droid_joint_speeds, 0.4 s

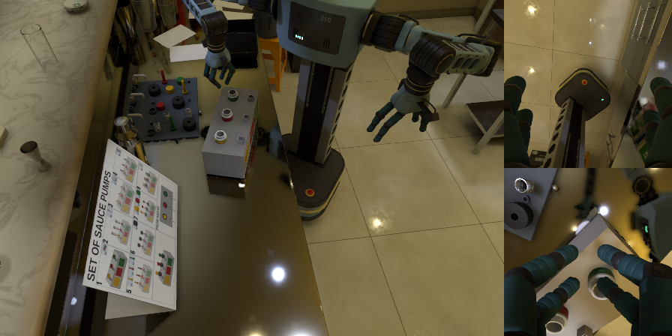R joints 116 73 -110 133 -81 88 81, 352 -244 188, -1 1 -100, -92 39 1, 17, tips 18 -17 131, 19 17 131, -19 17 131, -19 -16 131. L joints 126 72 -101 99 -75 112 -15, 422 379 338, 0 0 -100, 73 -69 0, 112, tips 19 66 131, 19 -66 131, -19 -66 131, -19 66 131. Torso joints 689. Base. Camera 1162 379 1000, -52 -31 -80, -51 86 0

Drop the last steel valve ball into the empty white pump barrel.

[-0.14, 0.23, -0.04, -0.07, -0.20, -0.05, -1.32, 0.85, 0.000, 0.000, 0.000, 0.000, 0.000, 0.000, 0.000, 0.000, 0.000, 0.000, 0.000, 0.000, 0.00, 0.00, 0.00, 0.00, 0.00, 0.00, 0.00, 0.00, 0.000, 0.000, 0.000, 0.000, 0.000, 0.000, 0.000, 0.000, 0.000, 0.000, 0.000, 0.000, 0.000, 0.000, 0.000, 0.000]
